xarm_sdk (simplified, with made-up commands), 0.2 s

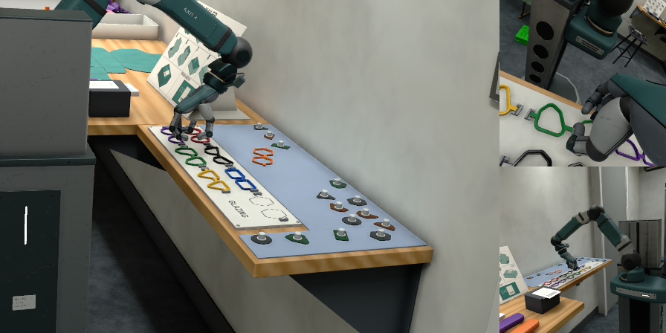R 72 -410 42, -21 -6 -98, 19 98 -10, 9, tips 18 29 106, 18 63 108, 7 43 74. Base. Camera -1714 193 653, 87 -37 -33, -35 -93 11
arm.set_servo_cartesian([72.3, -409.9, 42.1, -174.1, -10.9, 167.9])
arm.set_gripper_position(78)
arm.move_thumb(17.6, 29.4, 106.1)
arm.move_index(17.7, 63.4, 107.5)
arm.move_middle(6.6, 43.1, 73.8)
base.move(0.0, 0.0, 0.0)

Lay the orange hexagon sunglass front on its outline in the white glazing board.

arm.set_servo_cartesian([72.6, -409.6, 54.5, -166.6, -14.5, 156.4])
arm.set_gripper_position(52)
arm.move_thumb(17.6, 31.4, 105.6)
arm.move_index(17.5, 62.8, 107.4)
arm.move_middle(6.6, 43.4, 73.6)
